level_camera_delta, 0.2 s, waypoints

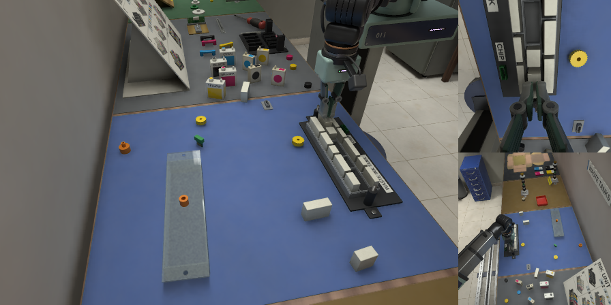R 212 411 602, 0 100 0, -98 0 -18, 4. Base. Camera 480, -2 66 75, 100 2 0

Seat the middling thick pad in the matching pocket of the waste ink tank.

R500506500500500500503 B500500500
